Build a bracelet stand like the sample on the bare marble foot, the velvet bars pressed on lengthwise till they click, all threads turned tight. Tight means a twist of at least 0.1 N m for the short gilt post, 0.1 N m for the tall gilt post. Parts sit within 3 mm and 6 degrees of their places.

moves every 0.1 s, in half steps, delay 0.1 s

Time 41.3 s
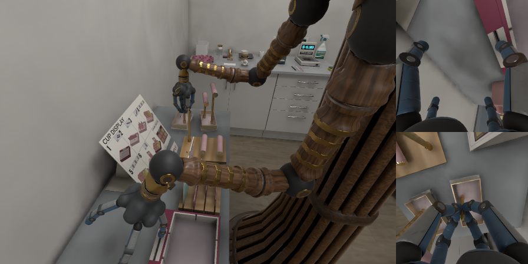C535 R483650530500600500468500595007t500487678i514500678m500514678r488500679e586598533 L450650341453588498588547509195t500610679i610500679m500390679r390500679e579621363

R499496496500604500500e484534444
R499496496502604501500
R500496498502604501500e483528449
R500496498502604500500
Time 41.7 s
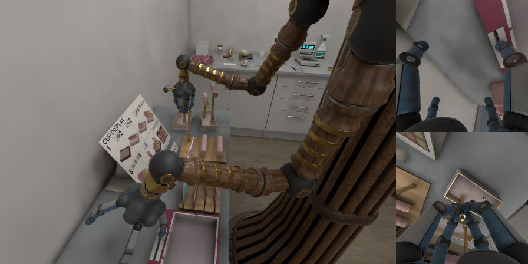C535 R483650529500600499546501589007t500487678i514500678m500514678r488500679e583606520 L449650341453588498588547509195t500610679i610500679m500390679r390500679e579621363

R500496498502602500500e481518457
R500496498502602500500t500514492i479501487m499478486r522498486
R500496498502604500500e485512465
R501496498502584501500
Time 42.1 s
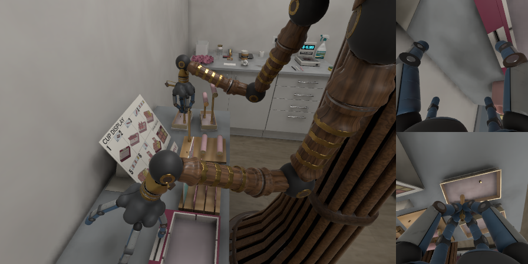C535 R483650529500600499596500529007t500487678i514500678m500514678r488500679e580611509 L449650341453588498588547509195t500610679i610500679m500390679r390500679e579621363

R501496498502542501500
hold
Rt500512493i482501489m499481488r520498488
Rt500510495i486501492m499484491r516498491
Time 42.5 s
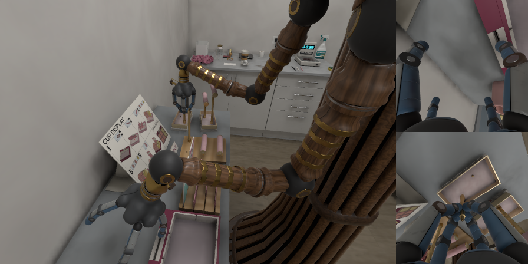C535 R483650529500600500600500501007t500487678i514500678m500514678r488500679e579613505 L449650341453588498588547509195t500610679i610500679m500390679r390500679e579621363

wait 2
R500494500i485501491
hold
Ri484501490m500482489r518498489
Rt500512493i482501489m500480488r520498487
Rt500513492i480501488m500478486r522498486
Rt500511494i483500490m500481489r519498489
R502494500500498500500t500504497i493500496m500493496r507499496
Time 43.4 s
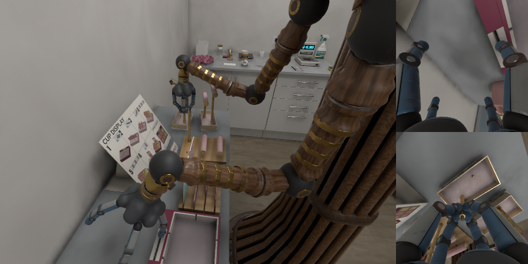C535 R483650529500600500600500501007t500487679i514500678m500514679r487500679e579612505 L449650341453588498588547509195t500610679i610500679m500390679r390500679e579621363

R502494500500494500500t500499500i501500500m500501500r499500500
R502494500502488500500t500499500i501500500m500501500r499500500
R501496498502480500500t500498500i502500500m500502500r498500500
R501496498500458500500t500498499i502500499m500502499e503492522
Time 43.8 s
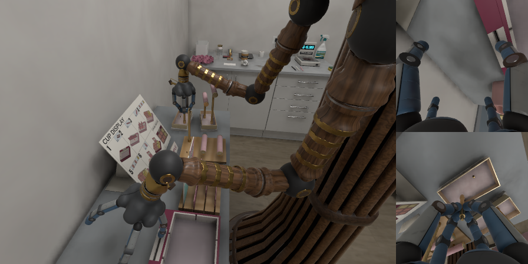C535 R483649530500600500600500508011t500485679i516500679m499516679r485500680e579612506 L449650341453588498588547509195t500610679i610500679m500390679r390500679e579621363

R501498498500432500500t500495500i505500500m500505499r495500499
R502498500500412500500i505500500e509486537
R502498500500400500500i503500501m501503501
R503498497500396500500i500500501m501501501e512478550
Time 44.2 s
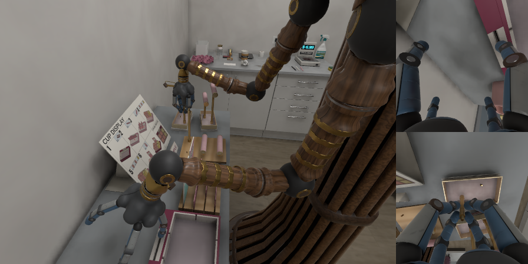C535 R482649530500600501580500560020t500480679i520500678m499520678r481500679e580610511 L449650341453588498588547509195t500610679i610500679m500390679r390500679e579621363

R501498498498396500500
R502498500498398500500e510468557
R501496498500396500500
R502496500500396500500e509460562
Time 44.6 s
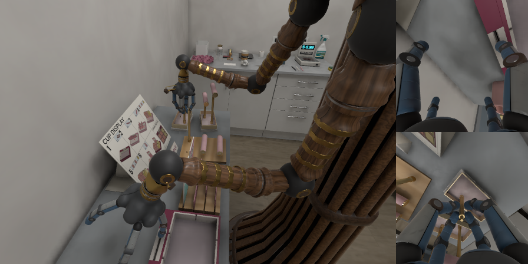C535 R482650530500600501512499599021t500480679i520500679m500521679r480500679e584605523 L449650341453588498588547509195t500610679i610500679m500390679r390500679e579621363

R501498498498396500500
R503498497498396499500e503454561
R501496498500398498500
R502496500500398500500e498446558
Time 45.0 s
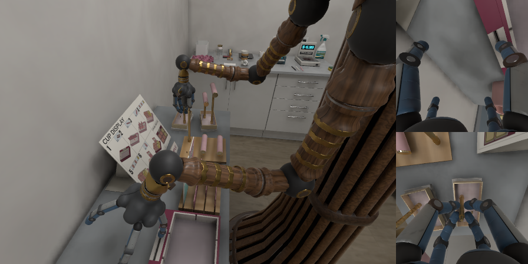C535 R483650529500600501436499577021t500480679i520500679m500521679r480500679e585596536 L449650341453588498588547509195t500610679i610500679m500390679r390500679e579621363

R501496498498396500500
R502496500498396500500
R501498498498396500500e492444549
R501498498500396500500
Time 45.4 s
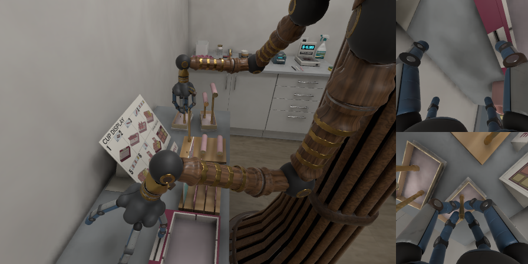C535 R483650530500600501400500508021t500480679i520500679m500521679r480500679e585584548 L449650341453588498588547509195t500610679i610500679m500390679r390500679e579621363

R502496500500396500500
R501496498498396500500
R501496498500398500500e482442535
R501496498500398500500
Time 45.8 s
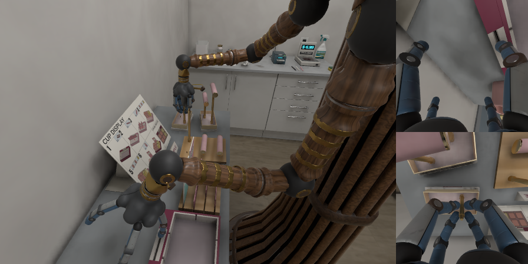C535 R483650530499600500425500433021t500480679i520500679m500521679r480500679e583572557 L449650341453588498588547509195t500610679i610500679m500390679r390500679e579621363

R501496498500400500500
R502498500500402500500
R502496500500402500500
R501496498500400500500e476448520
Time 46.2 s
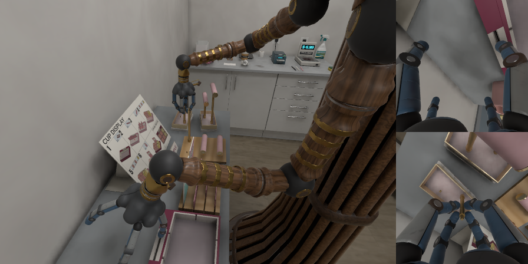C535 R482650530500600501493501400021t500480679i520500679m500521679r480500679e580560563 L449650341453588498588547509195t500610679i610500679m500390679r390500679e579621363

R501498498500400500500
R501498498500402500500
R501496498500402500500
R503496497500424500500
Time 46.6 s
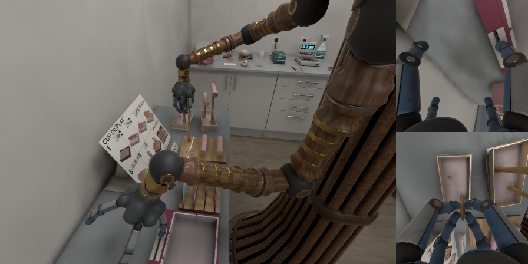C535 R482650529500600500564500424021t500480679i520500679m500521679r480500679e575549567 L449650341453588498588547509195t500610679i610500679m500390679r390500679e579621363

R504496499500466500500
R502498500500492500500
R501498498
hold
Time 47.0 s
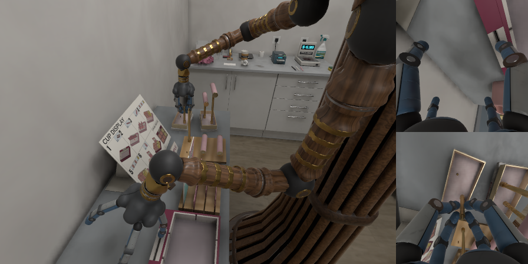C535 R483649530500600500582500442021t500480679i520500679m500521679r480500679e574545569 L449650341453588498588547509195t500610679i610500679m500390679r390500679e579621363

hold
hold
R501500498
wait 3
Rt500505500i494500500m500494500r505500500
R501498498500502500500
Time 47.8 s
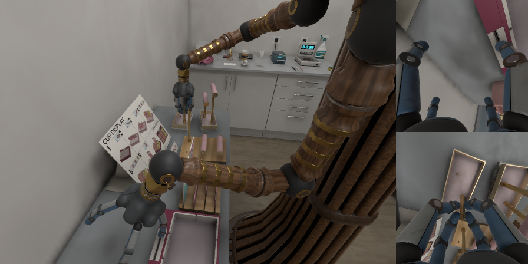C535 R482650530500600500582500442021t500480679i520500679m500521679r480500679e573545568 L449650341453588498588547509195t500610679i610500679m500390679r390500679e579621363

Rt500506500i494500500m500494500r506500500
R503496497500502500500t500506499i498500499m500493499r506500499
R501496498500504500500t500506500m500498499r506500500
R501498498500508500500t500502499i496500498m500496498r502500499
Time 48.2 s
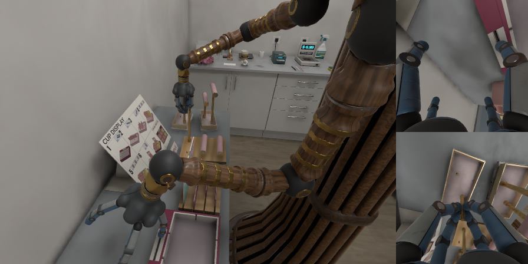C535 R483650530500600500581500441010t500486680i516500680m500515680r485500679e574546568 L449650341453588498588547509195t500610679i610500679m500390679r390500679e579621363

R503498497500514500500t500507495i487500494m500488493r510500494
R503498497500524500500t500512492i480500489m499480488r517500489
R501498498500548500500i482501490m499482490r516500490e503516495
R501498498500572500500t500513492i481501489m500481489r518500489
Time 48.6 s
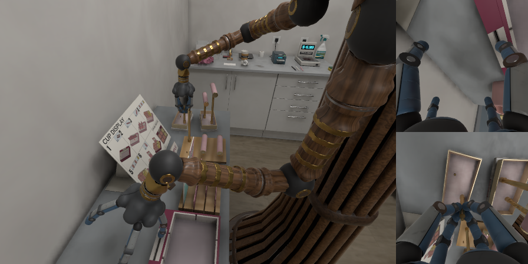C535 R483650530500600500573500432008t500487679i514499679m500514679r487500679e574547568 L449650341453588498588547509195t500610679i610500679m500390679r390500679e579621363

R501496498500586500500t500514491i479501487m500479487r519500487
R501496496500594500500t500516490i477501485m500477485r521500486
R501496496500598500500
R501496496500598502500t500515491i477501486
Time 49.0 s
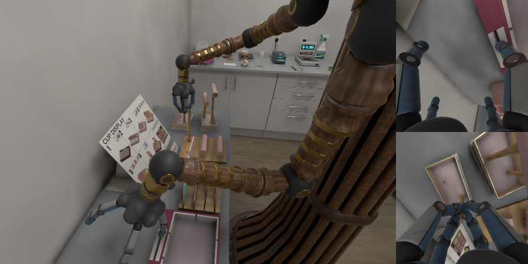C535 R483650530500600500519500402007t500487679i514499679m501514679r487500678e578555566 L449650341453588498588547509195t500610679i610500679m500390679r390500679e579621363

R501496496502600500500r521499487e511546477
R501496496500602500500
R501496496500604500500
R501496496500604500500e509552469
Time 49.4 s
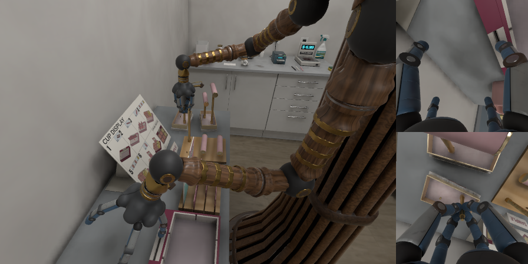C535 R483650530500600500445500417007t500487679i514499679m501513679r487500678e582566560 L449650341453588498588547509195t500610679i610500679m500390679r390500679e579621363

R501496496500604500500
R501496496502602500500
R501496496502602500500
R499496496500604502500e502552456
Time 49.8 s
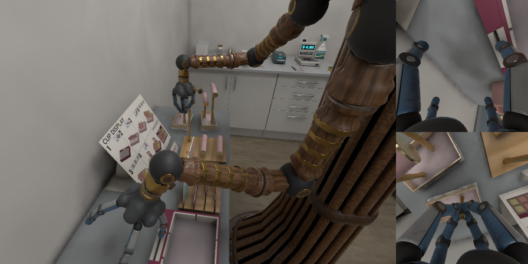C535 R483650530500600500402500482007t500487679i514499679m500514679r487500679e585579553 L450650341453588498588547509195t500610679i610500679m500390679r390500679e579621363

R499496496500604502500i477502486m500478486r521499486
R501496496500604500500
R499496496500604500500e493550446
R499496496502602500500
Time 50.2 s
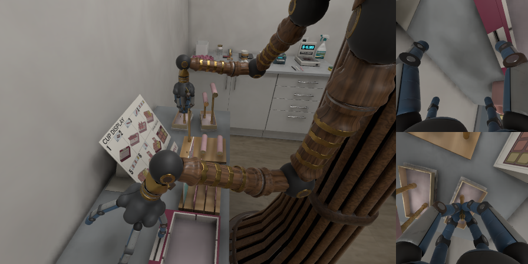C535 R483650530500600499419500558007t500487679i514499679m500514679r487500679e586591542 L450650341453588498588547509195t500610679i610500679m500390679r390500679e579621363

R499496496502602500500e489544445
R499496496502604501500
R499496496502604501500e488538443
R501496496500604500500
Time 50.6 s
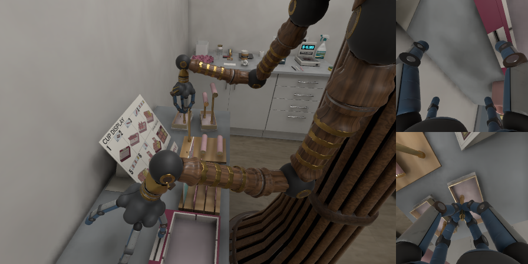C535 R483650530500600500485500599007t500487679i514499679m500514679r487500678e585601529 L449650341453588498588547509195t500610679i610500679m500390679r390500679e579621363

R501496498500602500500e483528447
R500496498502602500500
R500494498502604500500e482520453
R501496498502604500500
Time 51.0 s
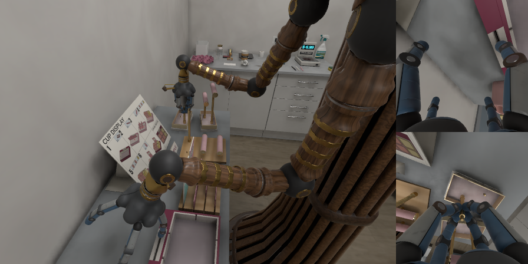C535 R483650530500600499561501580007t500487679i514499679m500514679r487500679e582608516 L449650341453588498588547509195t500610679i610500679m500390679r390500679e579621363

R500496498502602500500e485516463
R501494498502600500500i478503486r521498486
R501494498502568500500
R501496498502526501500
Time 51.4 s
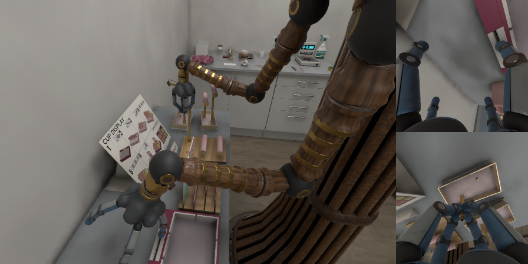C535 R483650530500600499599500512007t500487679i514500679m500514679r487500678e579612507 L449650341453588498588547509195t500610679i610500679m500390679r390500679e579621363

hold
R501494498
hold
hold
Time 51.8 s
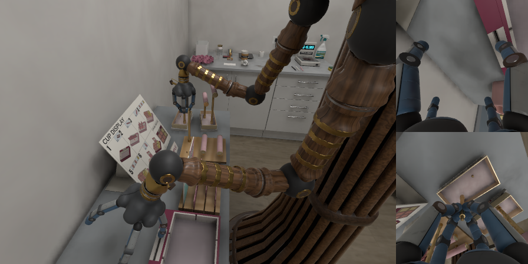C535 R483650530500600500600500501007t500487679i514500679m500514679r487500678e579613505 L449650341453588498588547509195t500610679i610500679m500390679r390500679e579621363

hold
R501492498
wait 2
R501492498500498500500t500514492i481502489m500481489r518498489e498492515
R501492498500494500500t500506497i492501496m500492496r508499496
R502492500500488500500t500499500i501500500m500501500r499500500
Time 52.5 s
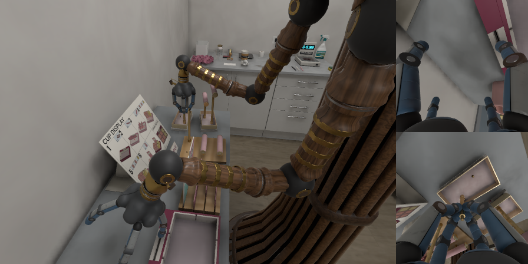C535 R482650530500600500600500502007t500487679i514500679m500514679r487500679e579612506 L449650341453588498588547509195t500610679i610500679m500390679r390500679e579621363

R502492500500478500500t500499500
R501494498500454500500t500498499i501500499m500501499r499500499
R501496498500430500500t500498499i502500499m500501499r499500499e505490530
R501498498500410500500t500496499i505500499m500504499r496500499
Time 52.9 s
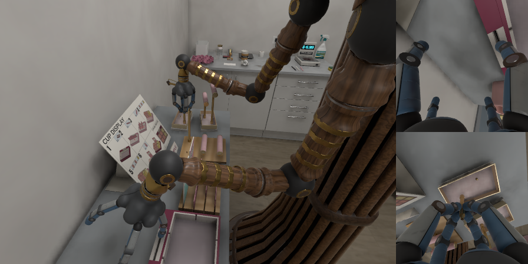C535 R482649529500600500596500530012t500485679i516500679m500516680r485499679e579611508 L449650341453588498588547509195t500610679i610500679m500390679r390500679e579621363

R502498500500400500500t500496500i505500500m500505499r495500500e511480547
R503498497500398500500m500503500
R504498499500396500500t500498501i501500501e511472555
R501498498498396500500
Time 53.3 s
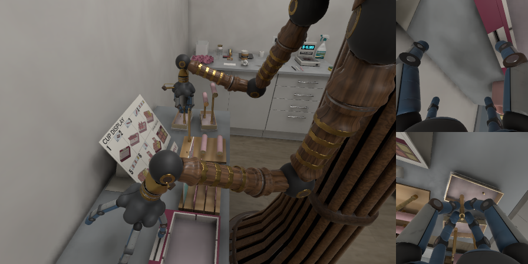C535 R482649529500600501548499588020t500481678i521500679m500521679r480499678e582608517 L449650341453588498588547509195t500610679i610500679m500390679r390500679e579621363

R502498500498396500500e508464560
R501498498500396500500r500501500
R502496500500396500500e505454563
R501496498498396499500
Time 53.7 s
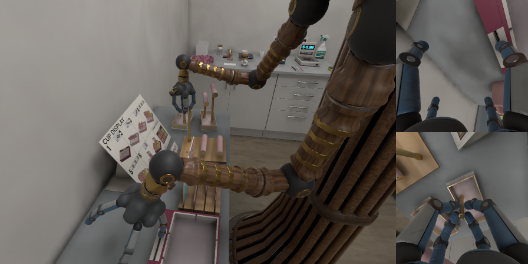C535 R482649529499600501470499595021t500480679i520500679m500520679r480500679e585601530 L449650341453588498588547509195t500610679i610500679m500390679r390500679e579621363

R502496500498398499500e498450560
R501498498500398500500
R502496500500396500500e497446554
R501496498498396500500
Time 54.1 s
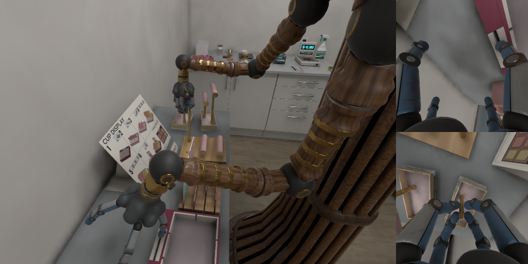C535 R482650529500600501410499545021t500480679i520500679m500520679r480500679e585590543 L449650341453588498588547509195t500610679i610500679m500390679r390500679e579621363

R501496498498396500500e492442549
R501496498500396500500
R502496500500396500500
R501498498498396500500
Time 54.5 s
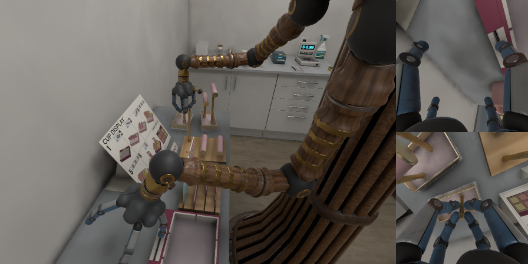C535 R482649529500600501406500466021t500480679i520500679m500520679r480500679e584577554 L449650341453588498588547509195t500610679i610500679m500390679r390500679e579621363

R501498498500398500500e482442535
R502496500500398500500
R502496500500400498500
R503496497500402500500
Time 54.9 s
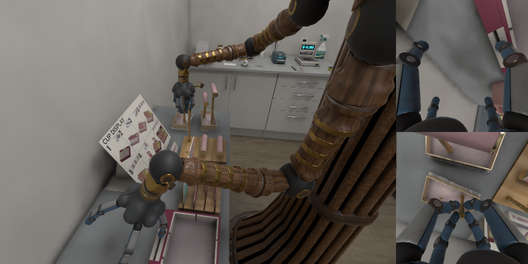C535 R482649530500600500458500409021t500480679i520500679m500520679r480500679e581565561 L449650341453588498588547509195t500610679i610500679m500390679r390500679e579621363

R501496498500402500500
R501496498500400500500e478450518
R501498498500400500500
R501498498500402500500
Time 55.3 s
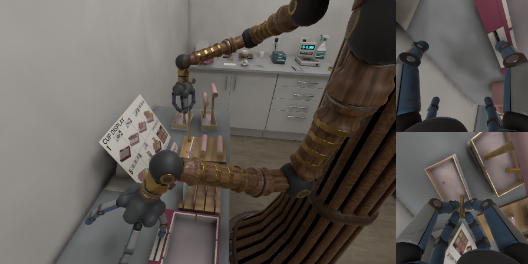C535 R482649530500600501533501406021t500480679i520500679m500520679r480500679e577554566 L449650341453588498588547509195t500610679i610500679m500390679r390500679e579621363

R501496498498402500500
R502496500500428500500
R504496499500470500500
R503498497
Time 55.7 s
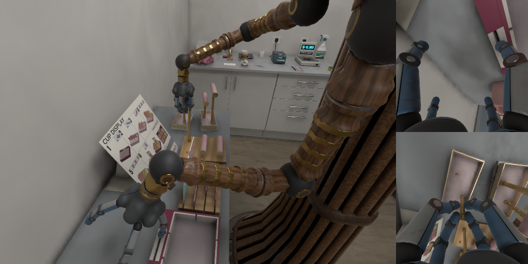C535 R482649530500600500581500442021t500480679i520500679m500520679r480500679e573545568 L449650341453588498588547509195t500610679i610500679m500390679r390500679e579621363

R501498498
hold
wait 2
R501502498
hold
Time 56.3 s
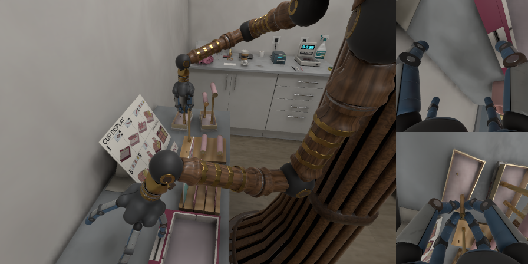C535 R482649530500600500581500442021t500480679i520500679m500520679r480500679e574545568 L449650341453588498588547509195t500610679i610500679m500390679r390500679e579621363

hold
Rt500501499i498500499m500499500
Rt500506499i494500499m500495500r504500500
Rt500505500
R503498497500502500500t500504500i495500500m500494500r505500500
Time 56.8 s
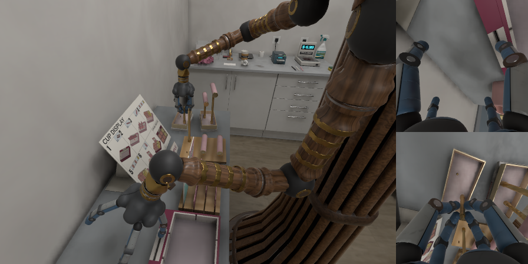C535 R482650530500600500581500442018t500481679i518500679m500519679r480500679e574546568 L449650341453588498588547509195t500610679i610500679m500390679r390500679e579621363

Rt500504500i499500500m500494500r505500500e496496501
R501498498500504500500t500503500i501500500m500494500r505500500
R501498498500508500500t500500499m500499499r505500500
R501498498500514500500t500505496i490500495m500490494r508500495
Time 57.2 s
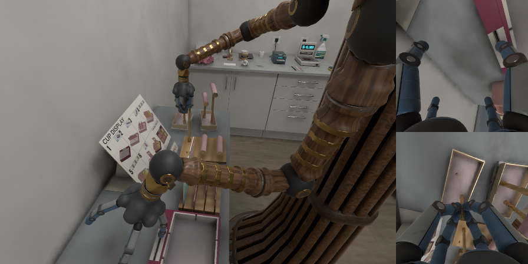C535 R483650530500600500580500440009t500485680i516500679m500515680r485500680e573545569 L450650341453588498588547509195t500610679i610500679m500390679r390500679e579621363

R501498498500524500500t500511493i482500491m500482489r514500490
R502498500500548500500t500512494i483500491r514500490
R501496498500570502500i484501491m499482490r515499491
R501496498500586502500t500512493i482501489m500480488r517499489
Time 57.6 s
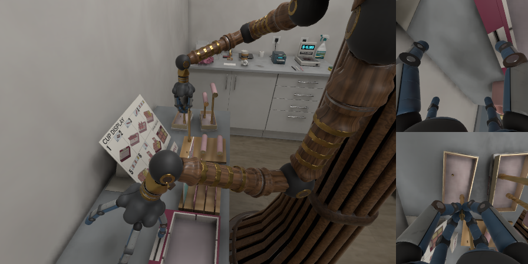C535 R483650530500600500565500424007t500486678i514500679m500513679r487501678e575548568 L449650341453588498588547509195t500610679i610500679m500390679r390500679e579621363

R501496498500596500500t500515491i479500487m500477485r520499487e511540485
R501496498500598500500
R501496498502598500500
R501496498500600500500
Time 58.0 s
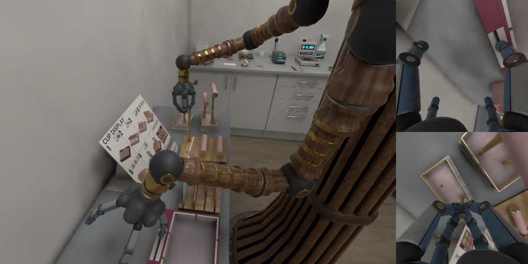C535 R483650530500600500500500400007t500486678i514500678m500513679r487500678e579557565 L449650341453588498588547509195t500610679i610500679m500390679r390500679e579621363

R501496498500602500500
R501496498500604500500e507550471
R501496498500604500500
R501496496500604500500
